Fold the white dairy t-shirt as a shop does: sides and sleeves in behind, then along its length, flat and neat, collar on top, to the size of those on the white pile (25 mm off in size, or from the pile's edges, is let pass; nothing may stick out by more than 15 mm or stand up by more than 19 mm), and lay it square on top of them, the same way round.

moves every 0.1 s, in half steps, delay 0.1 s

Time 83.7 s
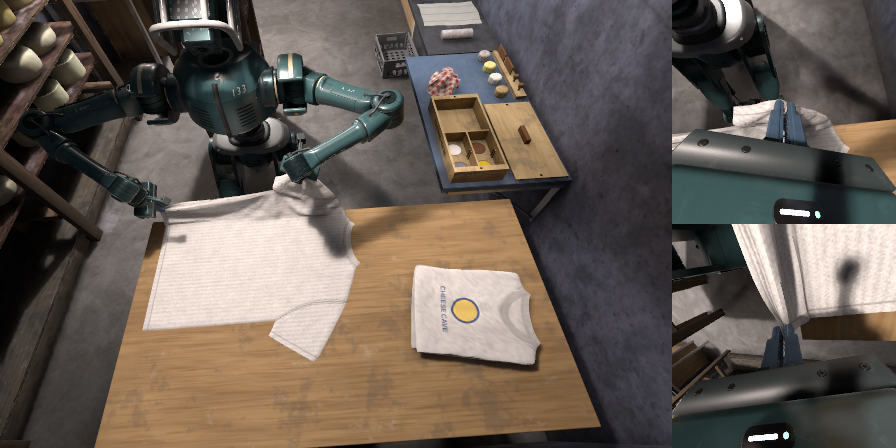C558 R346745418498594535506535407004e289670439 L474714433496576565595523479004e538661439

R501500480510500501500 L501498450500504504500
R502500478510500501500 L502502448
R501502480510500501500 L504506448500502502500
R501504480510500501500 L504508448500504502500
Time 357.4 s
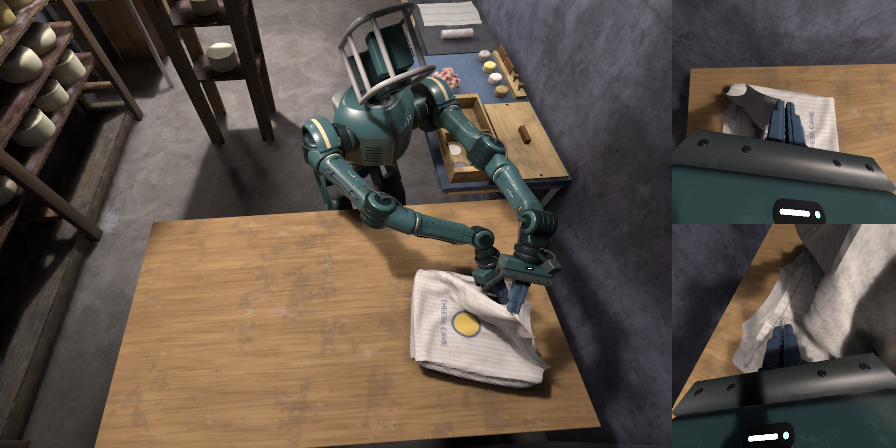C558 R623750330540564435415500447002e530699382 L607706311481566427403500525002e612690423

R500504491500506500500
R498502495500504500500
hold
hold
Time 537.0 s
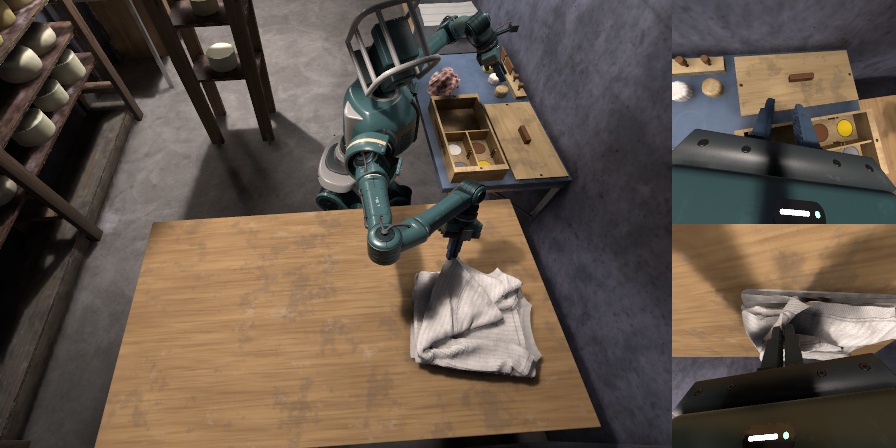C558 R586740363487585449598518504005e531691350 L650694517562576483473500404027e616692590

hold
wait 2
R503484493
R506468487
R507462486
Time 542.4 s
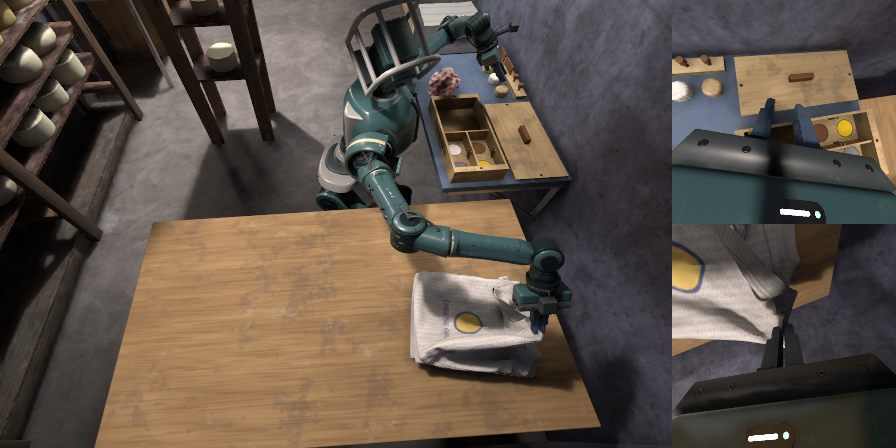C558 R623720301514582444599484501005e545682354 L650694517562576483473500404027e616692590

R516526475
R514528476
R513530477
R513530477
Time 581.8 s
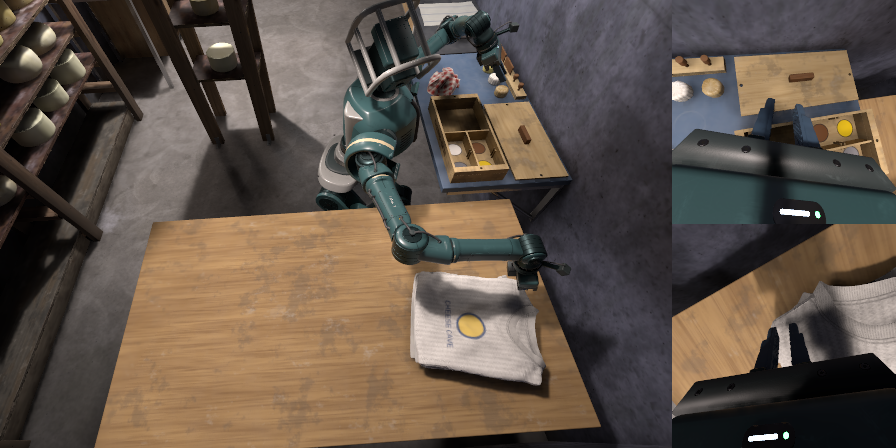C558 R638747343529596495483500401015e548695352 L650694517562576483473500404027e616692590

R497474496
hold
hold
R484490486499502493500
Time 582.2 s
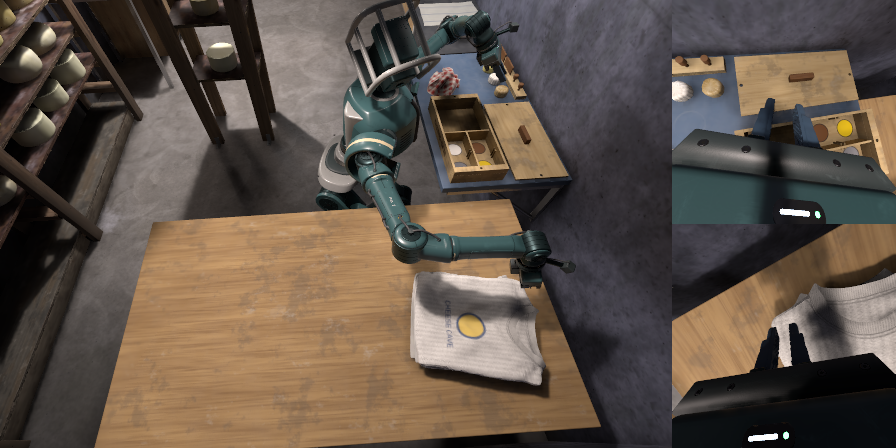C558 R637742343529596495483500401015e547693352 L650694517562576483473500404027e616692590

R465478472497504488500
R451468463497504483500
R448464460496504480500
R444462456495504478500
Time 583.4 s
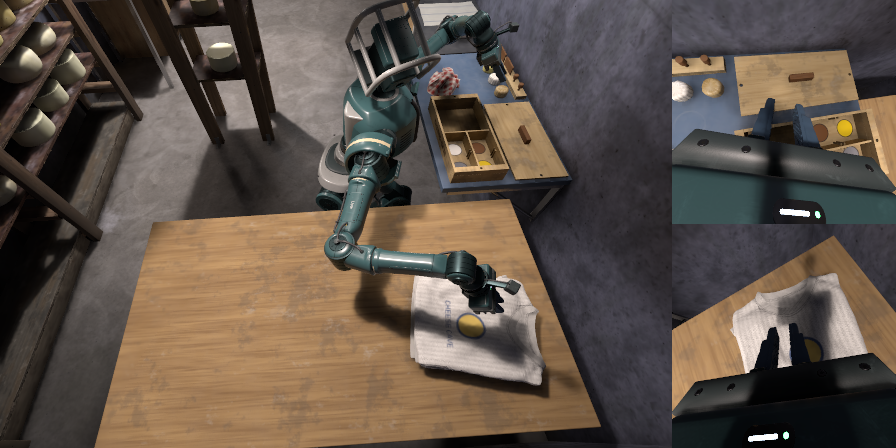C558 R604720318564575483475500403015e505704353 L650694517562576483473500404027e615692590

R492496494
R500500500500500500500
hold
R496502500
R478502500e488516507
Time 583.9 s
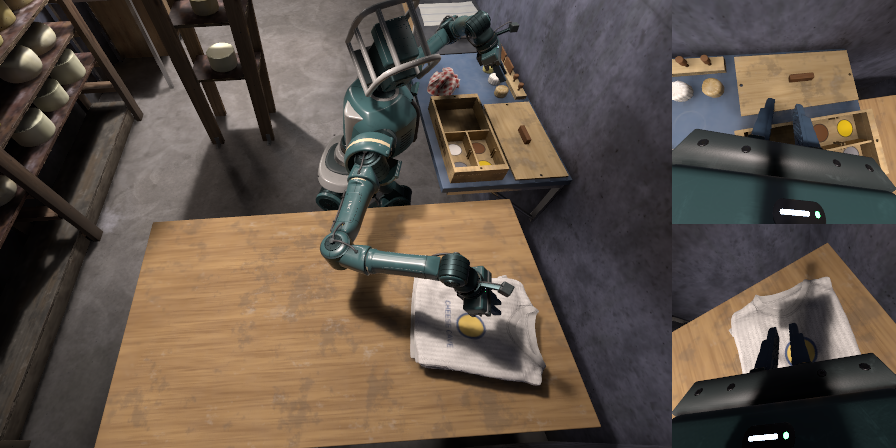C558 R602719317566573482475500403015e502705354 L650694517562576483473500404027e615692590

R455500501
R439498502
R430500502
R435500502
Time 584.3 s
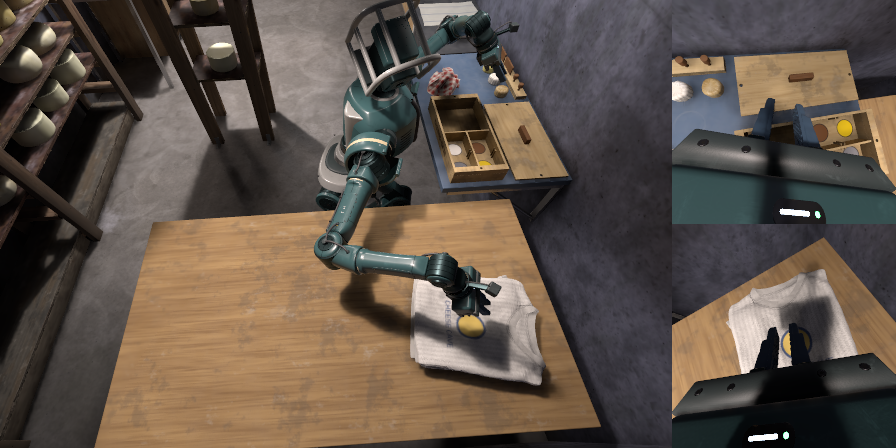C558 R594719317566573482474500403015e497710356 L650694517562576483472500404027e615692590

R445500503
R469502501
hold
R500500500
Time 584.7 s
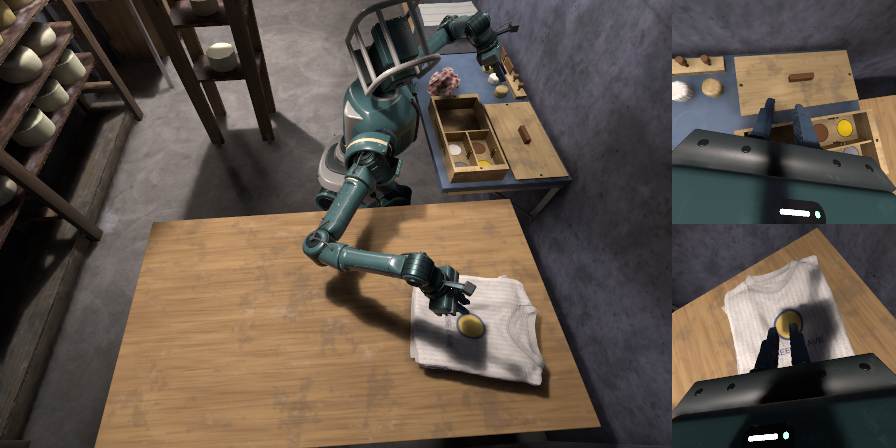C558 R582719317566573482474500403015e489714361 L650694517562576483473500404027e615692590

hold
R497500501
R478502500
R455504501
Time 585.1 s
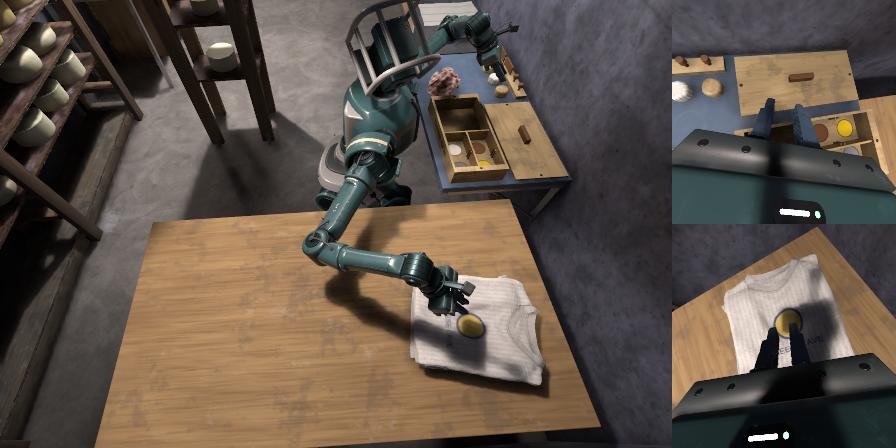C558 R582719318566573483475500403015e489714361 L650694517562576483473500404027e615692590

R437504501e467528527
R430504502e466530530
R435504502e471526528
R445504503
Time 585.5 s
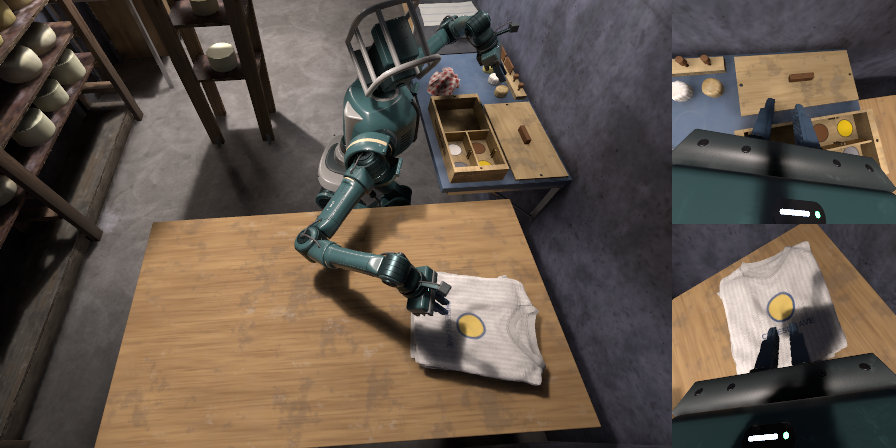C558 R568720318566573482474500403015e483719366 L650694517562576483473500404027e616692590

R469502501
hold
R500500500
hold
R497500501
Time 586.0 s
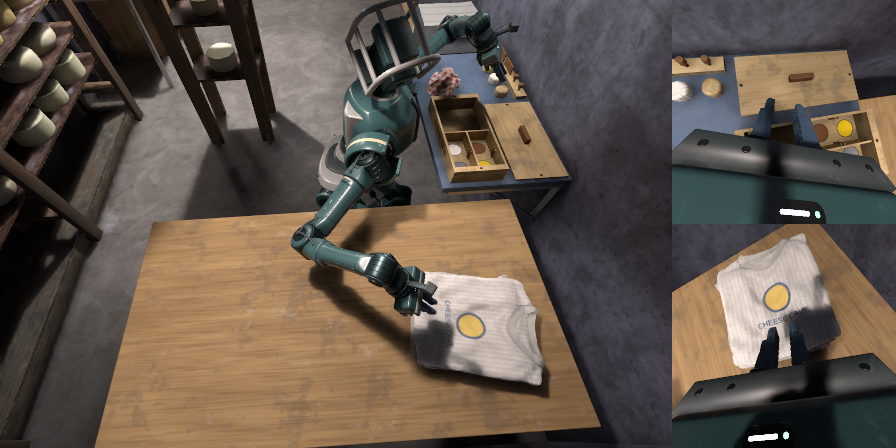C558 R562720318566573483475500403015e480721369 L650694517562576483473500404027e615692590

R477502502
R454504505
R438504506e478520527
R433504506e477522531
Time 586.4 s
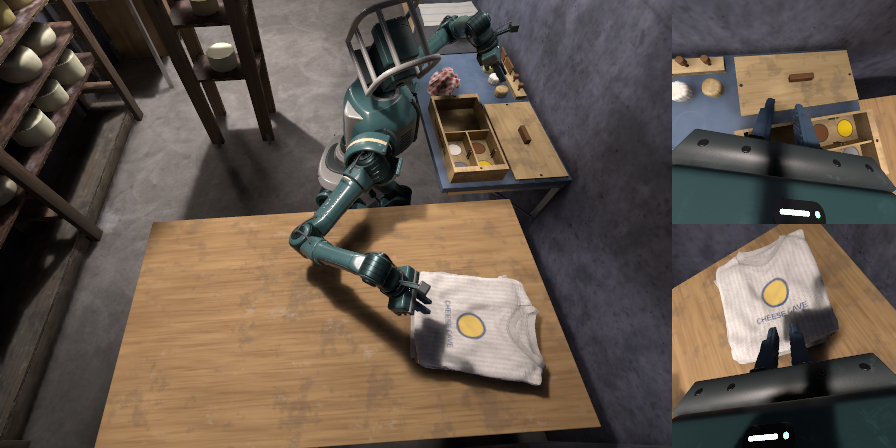C558 R557721319566573483474500403015e477722372 L650694517562576483473500404027e615692590

R438504506e480518528
R446504506
R470502503
R490502502
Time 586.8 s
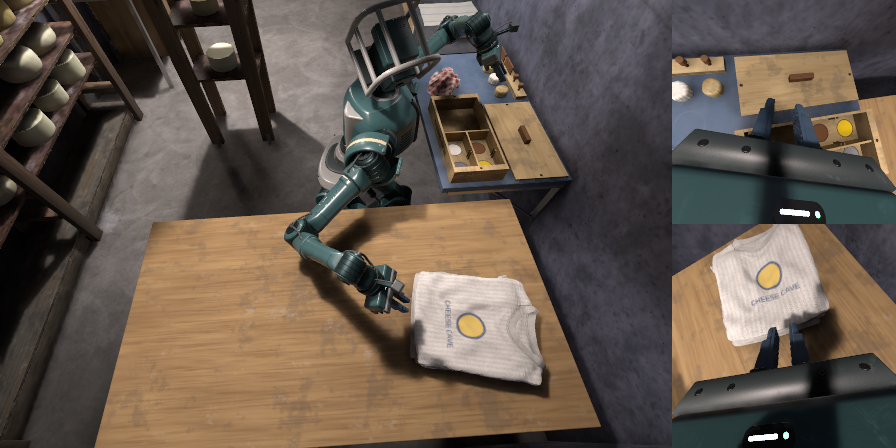C558 R544721320566573483474500403015e473726378 L650694517562576483473500404027e615692590

hold
R500500500
R504500502500502500500
R524502511496514498500
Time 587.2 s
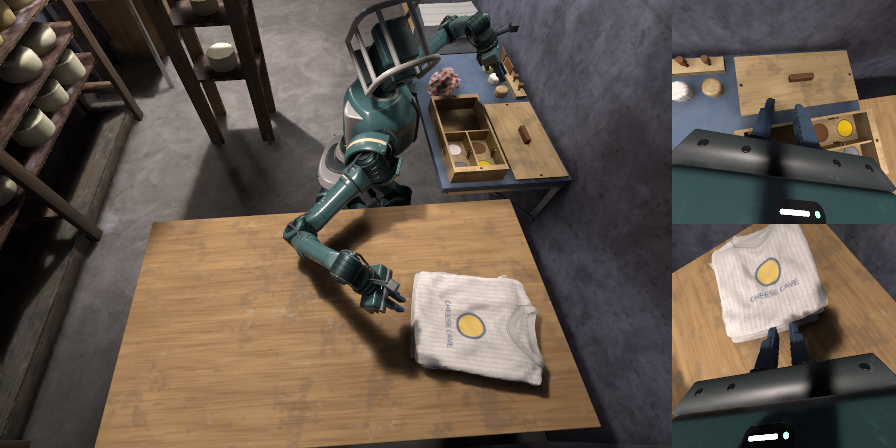C558 R542722321566573483474500403015e472727379 L650694517562576483473500404027e615692590

R546506524495528497500
R556508531495534496500e494510513
R556510531495536496500e497506505
R555508528495534496500e502498496
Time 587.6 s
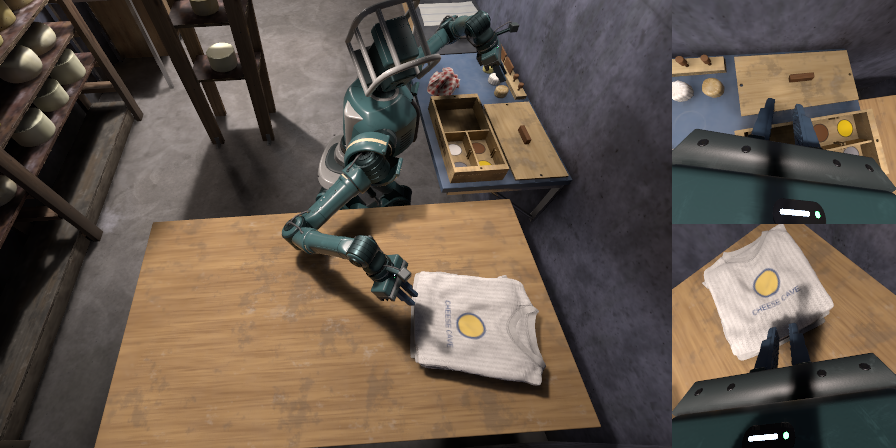C558 R552723326562571467455498411015e471728381 L650694517562576483473500404027e615692590

R555508528495534496500e507488486
R556508531495536496500e515480474
R556510531495536496500e522474464
R554508530495534496500e536468453
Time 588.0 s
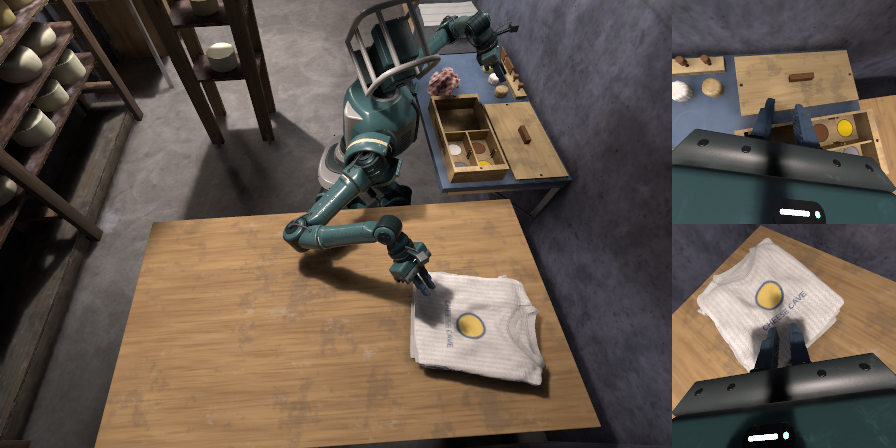C558 R564725332553567448433495426015e472726378 L650694517562576483473500404027e616692590

R554508530495534496500e552460441
R554508530495534496500
R556510531495536496500
R556508531495536496500
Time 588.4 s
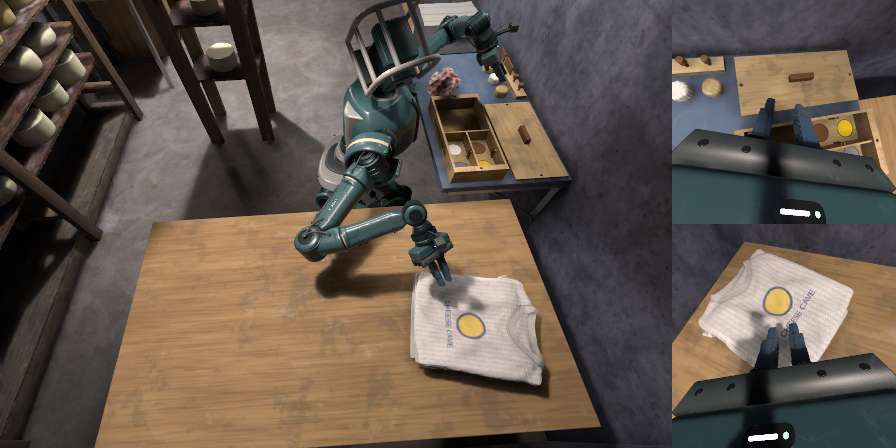C558 R576727339539564434416495445015e483717366 L650694517562576483473500404027e615692590

R554510530495534496500
R546520539495532496500
R537528548495528496500
R535534552495526496500
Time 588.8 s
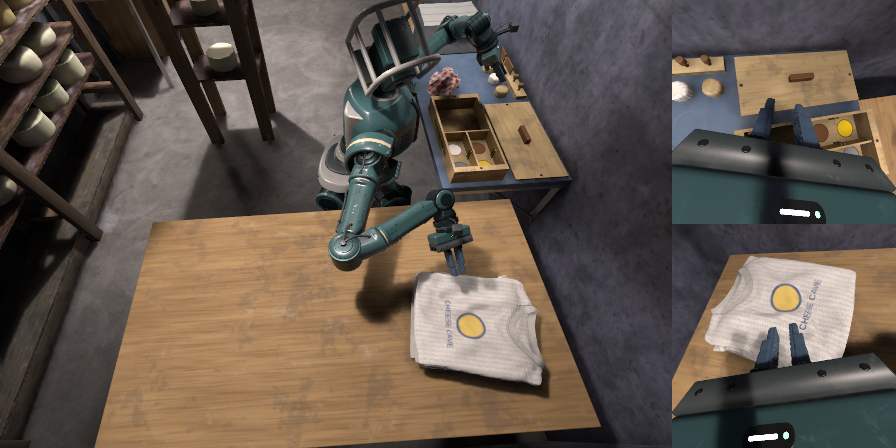C558 R587730347523560423405496468015e507704352 L650694517562576483473500404027e616692590

R534536554499526497500e628452492
R533534551499526497500e631426509
R531528548495526496500e625420521
R529530547495526496500e624436537
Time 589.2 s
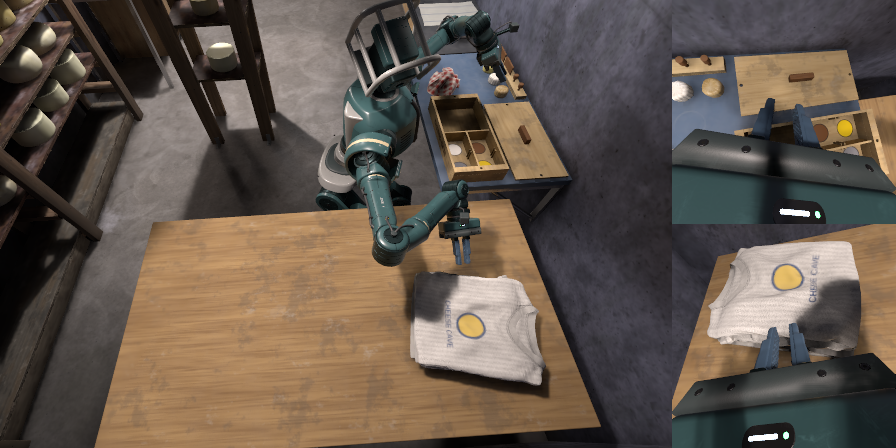C558 R595737358509557418401497487015e535692350 L650694517562576483473500404027e616692590

R532534550497526496500e621460544
R534534554497526496500e617474553
R532534553497524496500e604484556
R520524536499516497500e565492540
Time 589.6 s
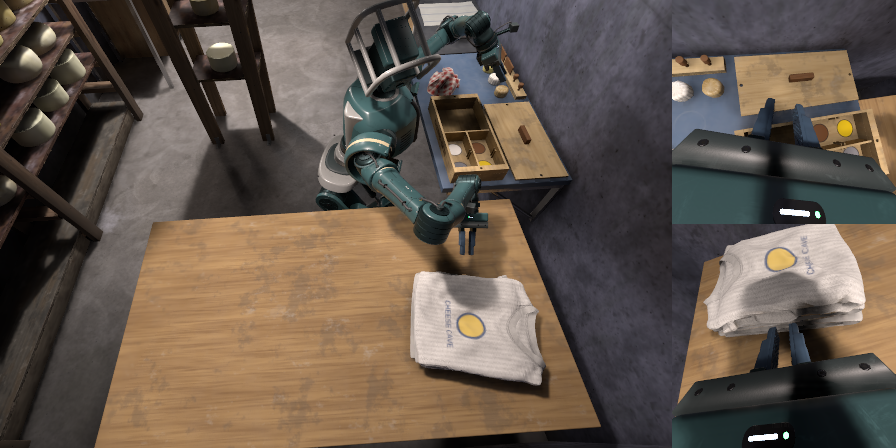C558 R601745369494554416400499507015e561682360 L650694517562576483473500404027e616692590

R509510513
R502502501
hold
hold
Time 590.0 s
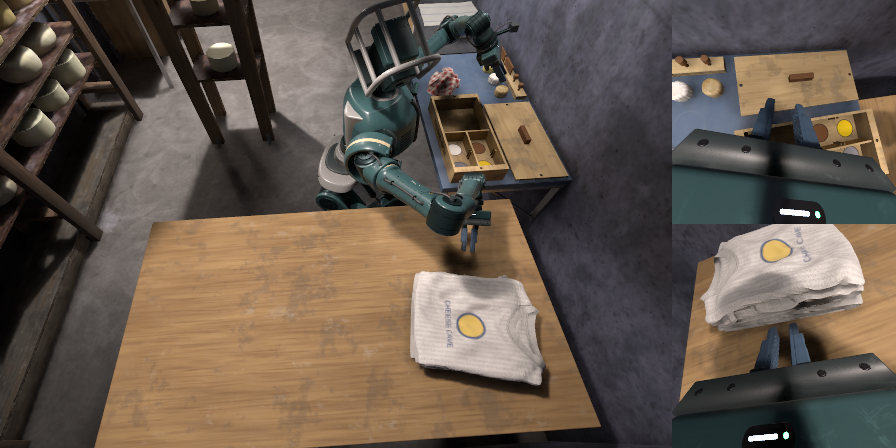C558 R603747372490554416401500512015e570681365 L650694517562576483473500404027e616692590

R513498500
R532498498
R549500494
R558502494
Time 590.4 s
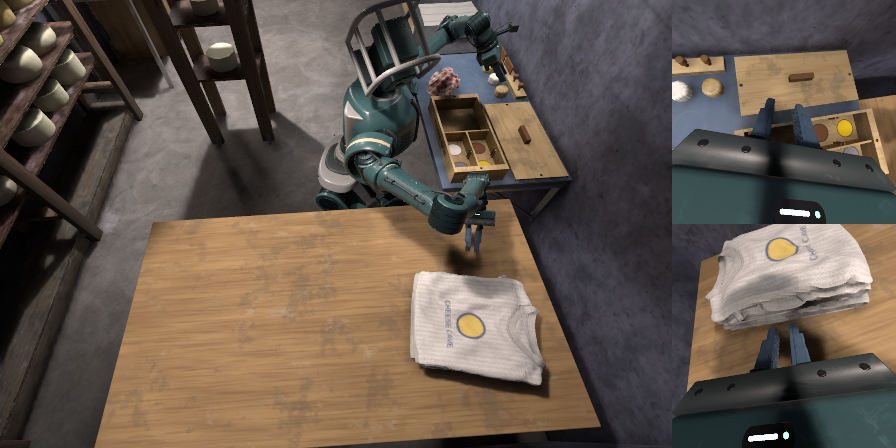C558 R608746371490554416401500512015e571681366 L650694517562576483473500404027e615692590

R555500495500500500500
R546500495
R528500498
R512498499
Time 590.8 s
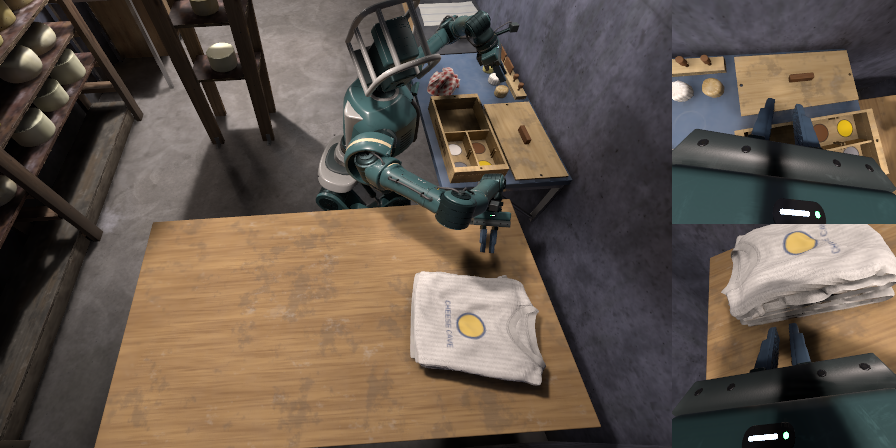C558 R619747370490554416401500512015e577682370 L650694517562576483473500404027e615692590

hold
R500500500
hold
R512500499
R530500497
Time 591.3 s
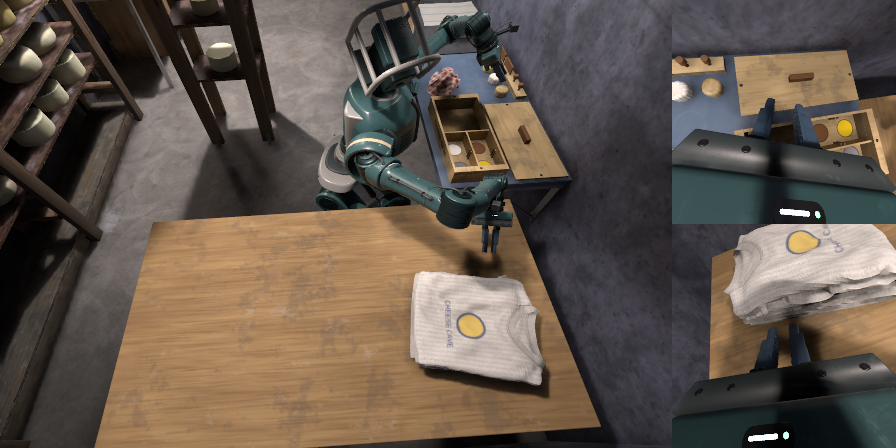C558 R619747370490554416401500512015e577682370 L650694517562576483473500404027e615692590

R546500495
R553500496
R549500494
R544500496
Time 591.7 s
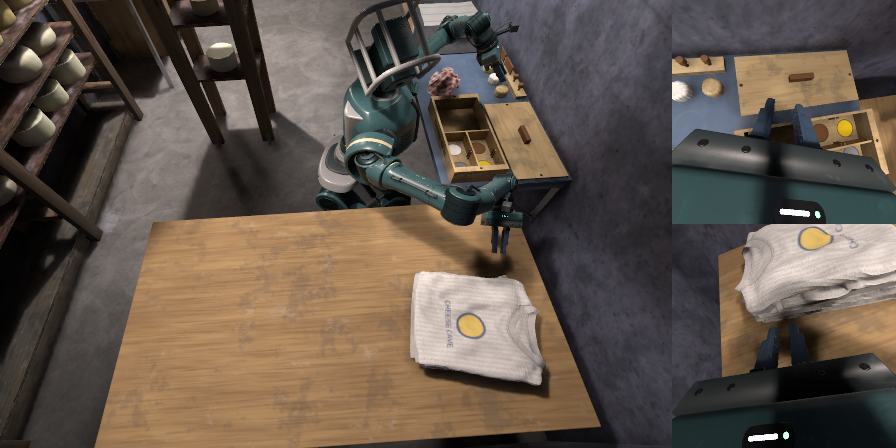C558 R628747369490554416401500512015e582683374 L650694517562576483473500404027e615692590

R527500499e513498515
R509500500
hold
hold
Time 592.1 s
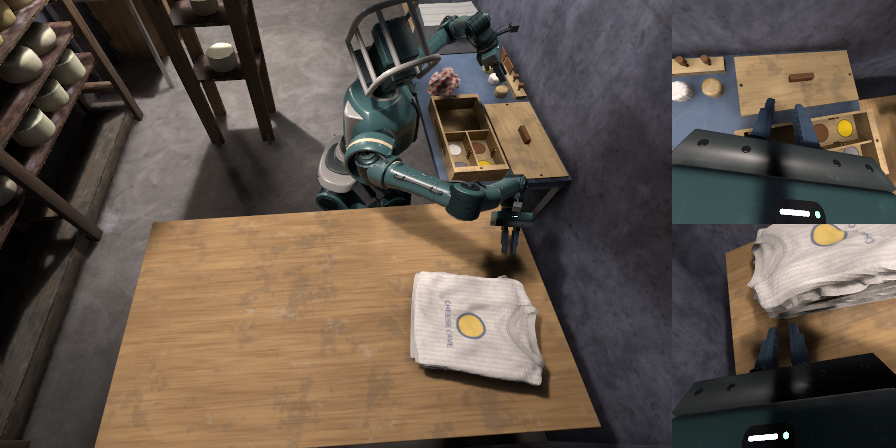C558 R634746368490554416401500512015e585684377 L650694517562576483473500404027e616692590

R495506491493500501484
R491512482486500502500
R490514480484500501500
R490514480484500501500
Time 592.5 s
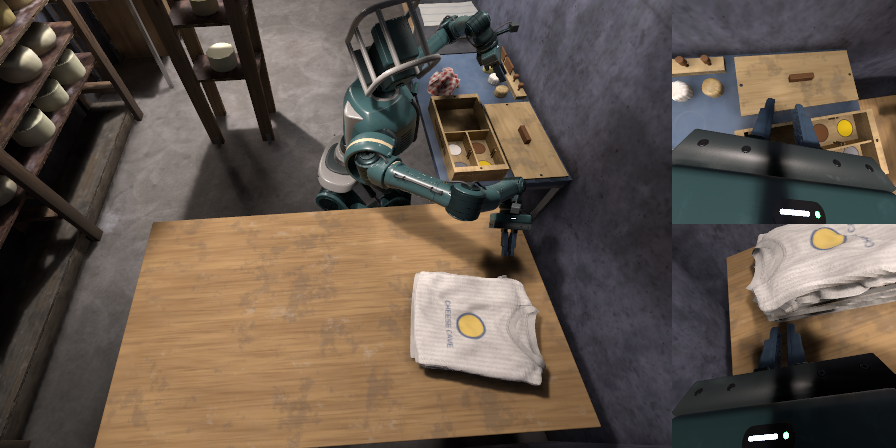C558 R633748366490549414401500512005e585685377 L650694517562576483473500404027e616692590

R490514480484500501500
R488514479484500501500
R490512480484500501500
R491512482486500502500
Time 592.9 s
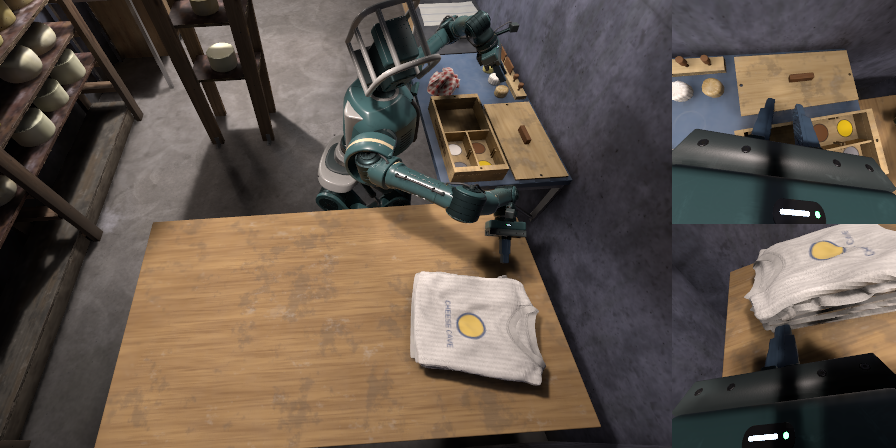C558 R631751362489538408401500512000e586687377 L650694517562576483473500404027e616692590

R494508488490500502500
hold
hold
hold
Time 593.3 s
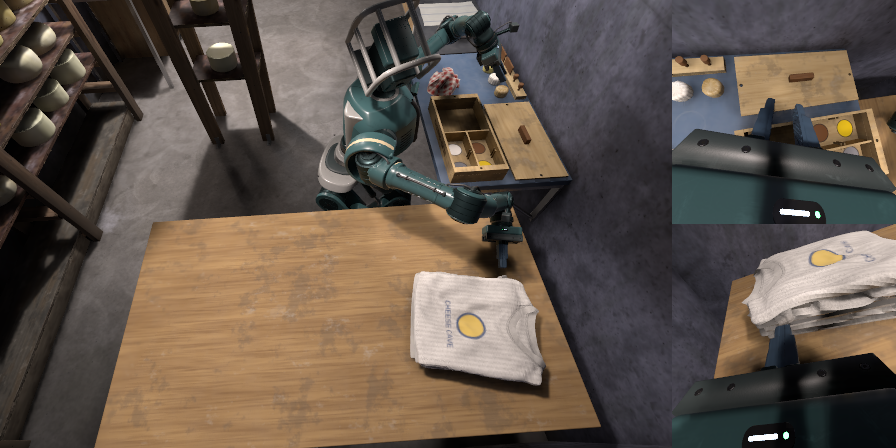C558 R630753359489531406401500512000e587689378 L650694517562576483473500404027e616692590

R500500491
R500502482
R500502478
R500500480
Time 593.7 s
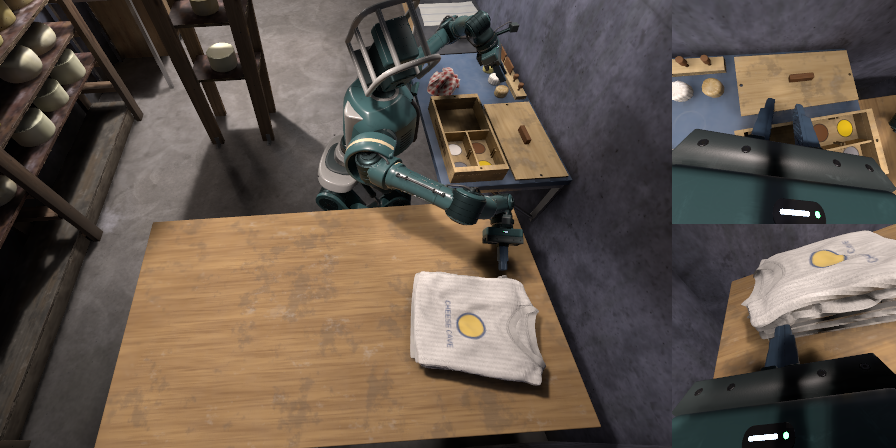C558 R630753357489531406401500512000e586689377 L650694517562576483473500404027e616692590

R501500485
R499500488
R500500491
R500500491
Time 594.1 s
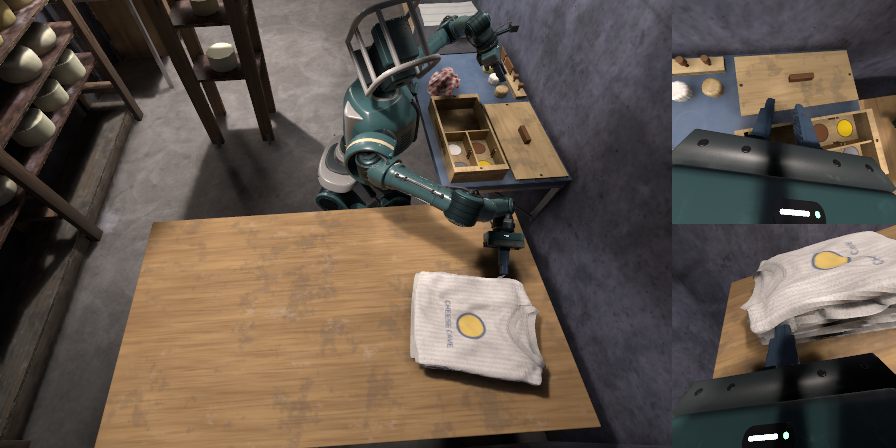C558 R629753354489531406401500512000e585689376 L650694517562576483473500404027e615692590

R500500491
R500500491
R500500491
R499500488
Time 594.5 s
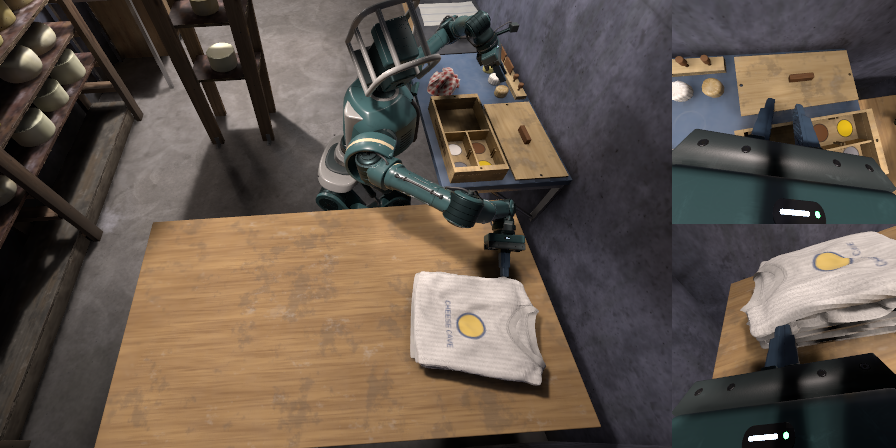C558 R629753352489531406401500512000e584689375 L650694517562576483473500404027e616692590

R499500488
R500500491
hold
hold
